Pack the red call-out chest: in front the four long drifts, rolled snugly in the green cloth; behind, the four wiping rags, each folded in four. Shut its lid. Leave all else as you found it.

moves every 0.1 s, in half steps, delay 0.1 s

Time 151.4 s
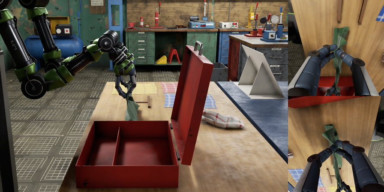C516 R477601611506600500400506501000t500495646i512507648m488506646e383586592 L475601660505600500600495498000t500506646i512494648m488495647e384586686

R448528501501500496500 L448528501
R450532502500500494500 L448534501500500494500
R450536502500500494500 L452536500500500494500
R454538501500500494500 L454538501500500494500
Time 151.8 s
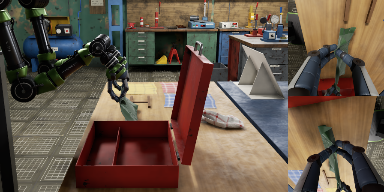C516 R469606612508600500400508501000t500495646i512507648m488506646e373588589 L467606660508600500600492498000t500506646i512494648m488495647e374588688

R459542500500500494500 L459540500500500494500
R463544499500500492500 L463542501500500494500
R465546501500500492500 L465546501500500492500
R467548502500500492500 L467548502500500492500
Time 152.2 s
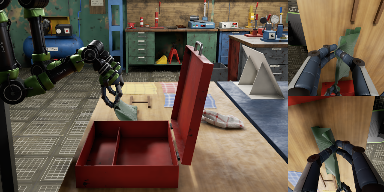C516 R463613612512599500401512502000t500495646i512507648m488506646e363590586 L461612660512599499599488498000t500506646i512494648m488495647e364590692

R469548500500500492500 L469550500500500492500
R475544500 L475544500500500494500
R482536499500500494500 L481536501500500494500
L489522501
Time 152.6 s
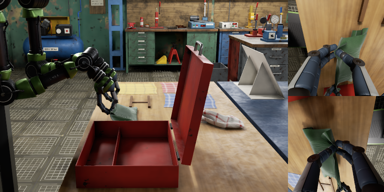C516 R458620612516599500401516502000t500495646i512507648m488506646e354590583 L457620661516599500599484499000t500506646i512494648m488495647e355590696

R494512500
hold
hold
hold
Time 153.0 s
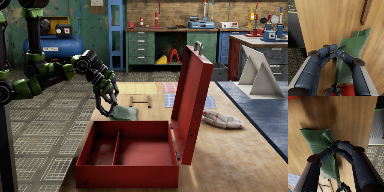C516 R458623612518598500402518501000t500495646i512507648m488506646e352590582 L456622661517598499598483498000t500506646i512494648m488495647e353590697

hold
R494502499 L496504501
R492510498 L493510502
R491518496 L491520504
R489526495 L488526505
R489530495 L488532505
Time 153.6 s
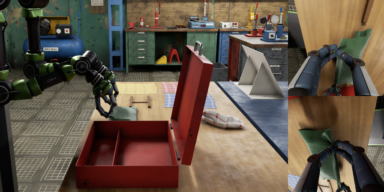C516 R457624612517598500402517501000t500495646i512507648m488506646e351590582 L456624661517598499598483498000t500506646i512494648m488495647e352590697

R488534497500500502500 L488534505500500502500
R490534498501500504500 L489534503501500504500
R490534498 L489534503
R492530498501500504500 L491530502501500504500
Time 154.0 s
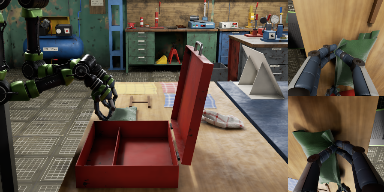C516 R455629611517599500401517501000t500495646i512507648m488506646e349590581 L454629661517599499599483498000t500506646i512494648m488495647e350590698

R492524498499500504500 L494524500
R494514499 L496514501
R496506499500500502500 L498506501500500502500
hold
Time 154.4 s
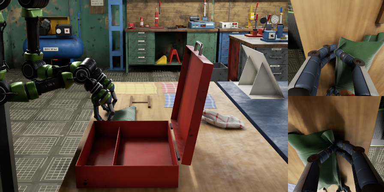C516 R455633611514599500401514501000t500495646i512507648m488505646e349590581 L453633661515599500599485498000t500506646i512494648m488495647e350589698

hold
hold
hold
Ri500483492 L496498501i500515493m500515493
